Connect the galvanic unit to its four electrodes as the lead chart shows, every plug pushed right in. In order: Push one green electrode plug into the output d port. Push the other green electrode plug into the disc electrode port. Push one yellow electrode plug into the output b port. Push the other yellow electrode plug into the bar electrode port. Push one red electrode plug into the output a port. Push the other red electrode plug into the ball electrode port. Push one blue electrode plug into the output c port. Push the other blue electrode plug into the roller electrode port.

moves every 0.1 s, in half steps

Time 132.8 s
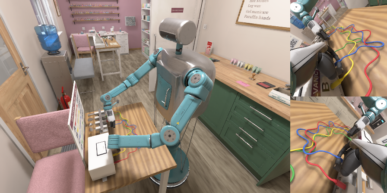C533 R438692444502600500530500405000t518537605i519557607m506545563e472632518 L454692396503600502532501405000t518463605i519443607m507455562e527631369

R492500498 L492500498
R492500498 L493500496
R493498496 L493500496
R493500496 L490500497
R493500496 L490500497
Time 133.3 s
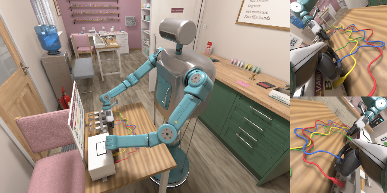C533 R436692444502600500529500404000t518537605i519557607m506545563e472631517 L452692395503600502531501405000t519463605i519444607m507455562e524629370

R492500498 L493500496
R490500497 L493500496
L493500496
hold
hold
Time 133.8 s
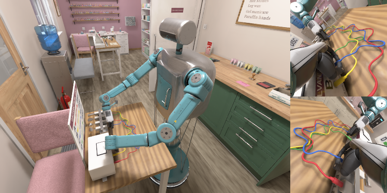C533 R435692443502600500529500404000t518537605i519557607m506545563e471630516 L452692395503600502531501405000t519463605i519444607m507455562e523629371

R490498497499500502500 L489498495499500502500
R486498497498500504500 L486498493498500504500
R482498495 L484498492497500505500
R482498495500502504500i503484488 L484496492497500505500
R479496496499502506500 L480496490497500505500
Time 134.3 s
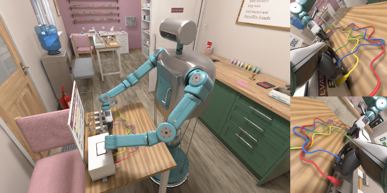C533 R434691443499600500530500404000t519537605i519557607m506545563e471630515 L450692395500600500530500405000t520463605i519443607m507455562e522629371

R479498498 L479498489497500505500
R477498497498500504500 L479498489499498506500
R479498496 L483498489500498504500t500485492
R483498498499502502500
hold
Lt500484490i503516489
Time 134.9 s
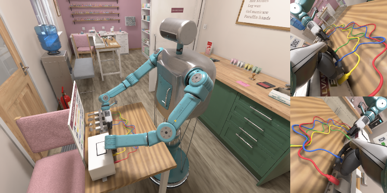C533 R432692442497600499530500405000t519537605i519557607m506545563e471630514 L449692394497600499530500405000t520463605i519443607m507455562e522628371

hold
hold
R491498500 L492498494
R496498503t501514493i503483488 L499498497
R501500503 L504498500
R503500504 L506498501
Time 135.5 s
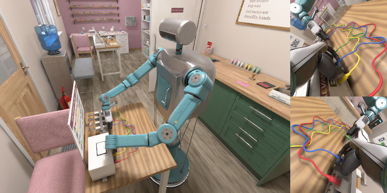C533 R433692442497600499530500404000t519537605i519557607m506545563e471631516 L449692394497600499530500405000t519463605i520443607m507455562e524629370

R503500504
hold
hold
Rt501507497i501491494 Lt501492496i501509495
Rt501500500i500499500 Lt501500500i500501500
Rt500499500i500501500 Lt500501500i500499500
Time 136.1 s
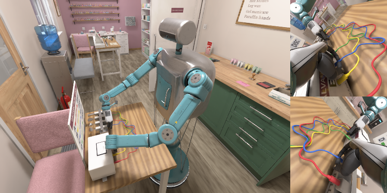C533 R433691443497600499529500404000t518536605i518558607m506545563e472631517 L450691394497600499531500405001t519464605i519442608m507455562e524629370

Rt501499500i501501500 Lt500501500i500499500
R502500501t500498501i500501499 Lt500501499i500499499
Rt500497500i500502499 Lt500503501i500498499
Rt500497500 Lt500503501i500498499
Rt500499499 Lt500502500
R504492502500502500500m500500501 L504492502500498500500i499498501m500501505
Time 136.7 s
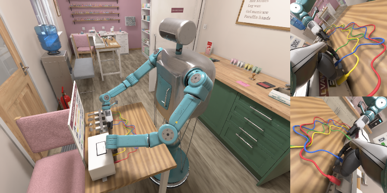C533 R433691443497600499529500404005t518533605i519561607m506545563e472631517 L450691394497600499531500405006t518468606i519439607m507455562e525630370

R511476505500506500500t500500501i500501501m500499505 L512476504500494500500
R525462522500514500500t500499501m500499506 L529462506500484500500m500501507
R537454546500524500500i499501501m500500506 L550456507500474500500t499501501m499500506
R544456567500530500500t500494501i499506500m500500506 L564456510500468500500t499506501i499494500m499500505
R543462580500532500500t499488500i498511500m500500505 L570460508500464500500t498511502i498489500m500500504
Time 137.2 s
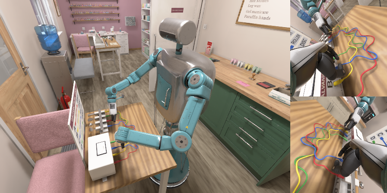C533 R441681454496600500511500401011t518529606i518565608m506544571e475634534 L461681396497600498549500413011t517471606i518434608m506456572e539632361

R539466587500532500500t499489501i499512500m500499503 L566464507500462500500t499512501i498488500
R535464590501532498500t499491501i499508500m500500502 L564466506501464498500
R530468582499530497500t499496500 L556468504503468499500
R522474567499524497500 L547474501502472501500
R514482547501516498500 L533482501500480500500
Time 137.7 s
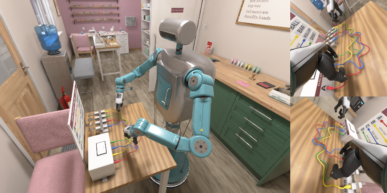C533 R449673474497600500485499401026t516518607i516576608m506544574e486631560 L476673397497600497573500431026t517482607i516424608m507456574e558631353

R511490528502510501500 L518490500501488498500
R504496513500506500500 L509494500501494498500
R502498505
R500498504
hold
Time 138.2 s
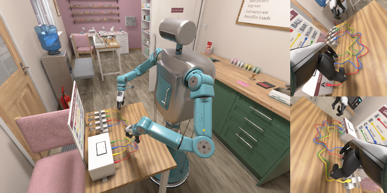C533 R450672477497600500481500402026t516518606i516576608m506544574e488629564 L478672397498600498575500434026t517482607i516424608m507456574e561630352

R500500500
hold
hold
hold
hold
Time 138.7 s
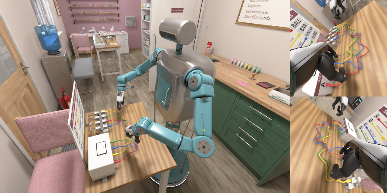C533 R450672477497600500481500402026t516518606i516576608m506544574e488629564 L478672397498600498575500434026t517482607i516424608m507456574e561630352

hold
hold
hold
hold
hold
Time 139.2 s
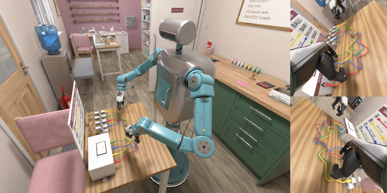C533 R450672477497600500481500402026t516518606i516576608m506544574e488629564 L478672397498600498575500434026t517482607i516424608m507456574e561630352

done
